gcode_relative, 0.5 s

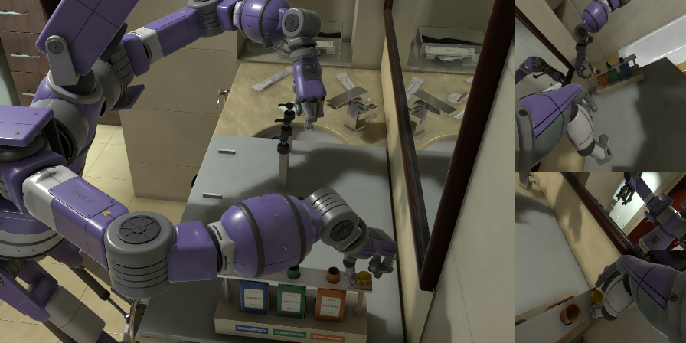R 667 -156 180, 1 -1 -100, 81 59 0, 34, tips 15 22 124, 24 71 125, 6 71 125, -10 40 65. L 519 204 277, 0 1 -100, -35 94 1, 32, tips 16 -15 109, 16 -79 109, 6 -44 74, -10 -40 66. Base. Camera 570 -843 921, -12 79 -60, 99 15 0

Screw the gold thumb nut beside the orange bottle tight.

T1 G91 G1 X0.1 Y-0.1 Z0.5 A0.1 B0.6 C30.5 S33.8
T2 G91 G1 X0.0 Y0.0 Z0.0 A0.0 B0.0 C0.0 S32.2
